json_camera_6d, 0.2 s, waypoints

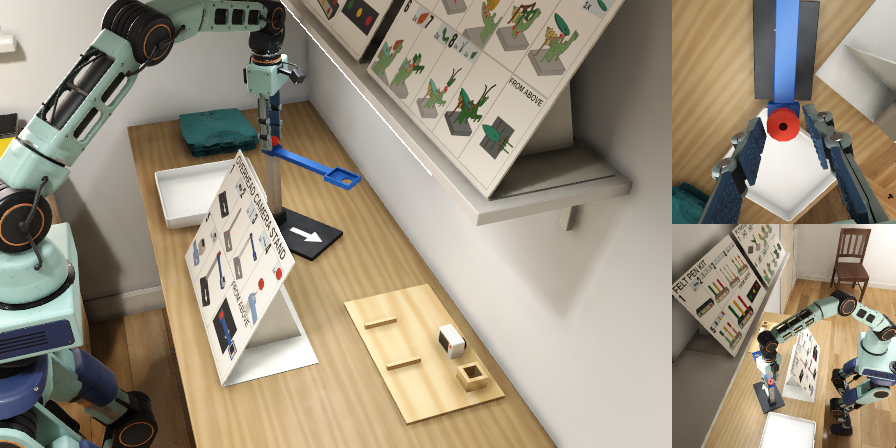R -149 -202 1617, -1 81 58, -30 55 -78, 44. Base. Camera 1788, 0 -81 -58
{"arm": {"position": [-0.149, -0.202, 1.617], "rotation": [0.954, 0.181, -0.240, -0.300, 0.552, -0.778], "gripper": 0.044}, "base": [0.000, 0.000, 0.000]}

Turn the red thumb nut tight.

{"arm": {"position": [-0.149, -0.203, 1.617], "rotation": [0.844, -0.305, 0.441, 0.536, 0.491, -0.687], "gripper": 0.044}, "base": [0.000, 0.000, 0.001]}
